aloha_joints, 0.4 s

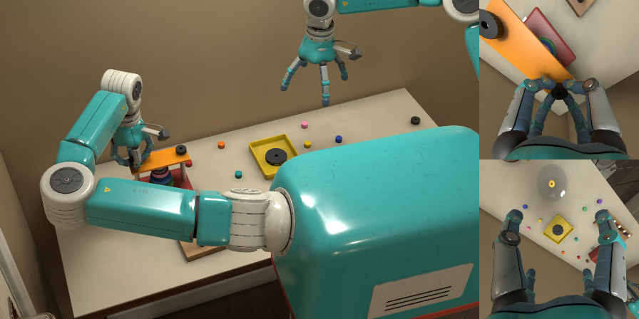R joints 143 25 -118 80 -28 71 146, 418 11 306, 0 0 -100, 0 100 0, 126, tips 0 -73 123, 72 0 123, 0 72 123, -72 0 123. L joints 55 89 -45 107 -83 93 -139, 411 441 172, 0 -1 -100, -99 -15 0, 19, tips 0 16 122, 16 0 122, 0 -16 122, -17 0 122. Torso joints 409. Base. Camera -665 475 1230, 68 -18 -71, -26 -97 0
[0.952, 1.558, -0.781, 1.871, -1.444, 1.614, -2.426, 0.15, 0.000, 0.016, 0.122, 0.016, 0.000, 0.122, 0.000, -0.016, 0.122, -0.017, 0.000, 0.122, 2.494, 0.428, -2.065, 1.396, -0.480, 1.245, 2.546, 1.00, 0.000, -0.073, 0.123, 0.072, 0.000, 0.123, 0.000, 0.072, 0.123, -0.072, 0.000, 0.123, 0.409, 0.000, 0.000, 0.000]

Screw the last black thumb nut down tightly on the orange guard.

[0.944, 1.558, -0.774, 1.873, -1.446, 1.614, -2.309, 0.21, 0.000, 0.020, 0.122, 0.020, 0.000, 0.122, 0.000, -0.020, 0.123, -0.021, 0.000, 0.122, 2.495, 0.428, -2.065, 1.396, -0.480, 1.245, 2.546, 1.00, 0.000, -0.073, 0.123, 0.072, 0.000, 0.123, 0.000, 0.072, 0.123, -0.072, 0.000, 0.123, 0.409, 0.000, 0.000, 0.000]
